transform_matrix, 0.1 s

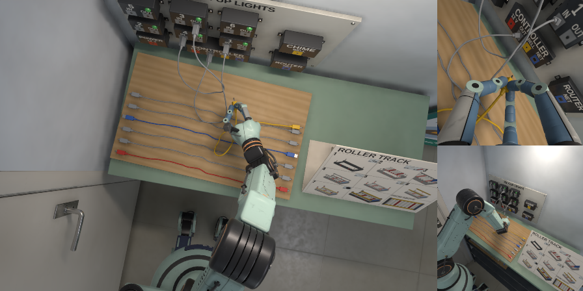R 567 -16 985, 79 40 -47, 52 -84 16, 5, tips 0 -13 145, 2 2 141, -13 8 146. Base. Camera 347 27 2015, 8 -1 -100, 17 -98 2
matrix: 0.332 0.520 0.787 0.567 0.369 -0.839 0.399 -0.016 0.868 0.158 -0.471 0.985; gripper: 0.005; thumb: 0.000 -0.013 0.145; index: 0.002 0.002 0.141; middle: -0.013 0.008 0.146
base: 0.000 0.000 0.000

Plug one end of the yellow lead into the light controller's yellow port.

matrix: 0.380 0.397 0.836 0.619 0.285 -0.909 0.303 -0.011 0.880 0.123 -0.458 0.982; gripper: 0.000; thumb: -0.001 0.003 0.136; index: -0.001 0.002 0.139; middle: 0.004 -0.013 0.131
